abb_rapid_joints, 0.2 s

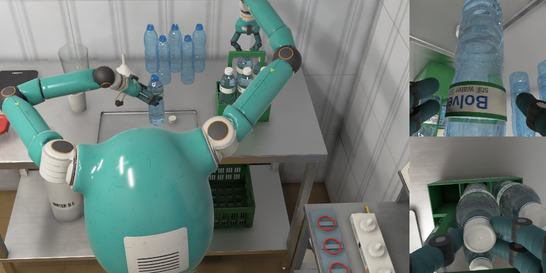R joints 119 83 -94 73 -71 103 -66, 484 -443 266, 0 -2 -100, -18 -98 2, 20, tips 0 -19 144, 12 19 145, -12 17 145. L joints 89 50 -64 120 -109 51 121, 435 -75 157, 30 -67 -67, 90 43 -2, 72, tips 0 45 145, 12 -44 146, -12 -44 146. Torso joints 476. Base. Camera -1000 69 1384, 68 -17 -71, -21 -98 3
T_ROB_R: MoveAbsJ [118.9,83.1,-93.6,72.8,-70.6,102.8,-65.8], vmax, fine, tool0;
T_ROB_R: g_MoveTo 20.0;
T_ROB_R: Set_thumb [0.0,-18.9,144.4];
T_ROB_R: Set_index [11.5,19.2,145.5];
T_ROB_R: Set_middle [-11.5,17.2,145.2];
T_ROB_L: MoveAbsJ [88.8,49.7,-64.2,119.5,-108.9,51.5,120.7], vmax, fine, tool0;
T_ROB_L: g_MoveTo 72.3;
T_ROB_L: Set_thumb [0.0,45.3,145.2];
T_ROB_L: Set_index [11.5,-44.0,146.1];
T_ROB_L: Set_middle [-11.5,-44.1,146.1];
Set_torso [476.4];
Set_base [0.0,0.0,0.0];

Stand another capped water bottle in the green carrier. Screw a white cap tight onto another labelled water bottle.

T_ROB_R: MoveAbsJ [116.5,85.4,-93.5,77.7,-71.0,98.9,-63.8], vmax, fine, tool0;
T_ROB_R: g_MoveTo 4.9;
T_ROB_R: Set_thumb [0.0,16.5,124.9];
T_ROB_R: Set_index [11.5,-13.4,127.6];
T_ROB_R: Set_middle [-11.5,-10.0,131.9];
T_ROB_L: MoveAbsJ [88.7,46.7,-64.9,116.8,-110.3,51.4,120.7], vmax, fine, tool0;
T_ROB_L: Set_thumb [0.0,45.2,145.2];
T_ROB_L: Set_middle [-11.5,-44.4,146.1];
Set_base [0.1,-0.1,0.0];
